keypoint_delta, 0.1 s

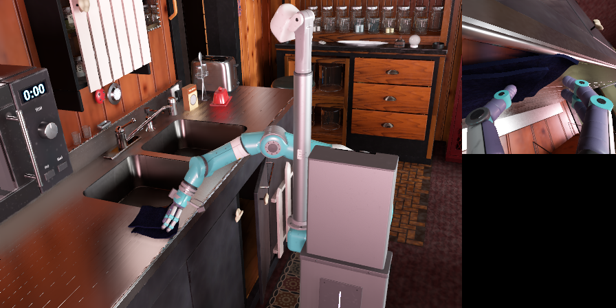R -284 901 1299, -58 73 -35, 23 -26 -94, 58, tips 0 -37 122, 10 36 123, -10 35 123. Camera 1839, -3 45 89, 100 7 0

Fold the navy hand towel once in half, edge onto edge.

R494501488503500489505501499t500501500i500500500m500500500
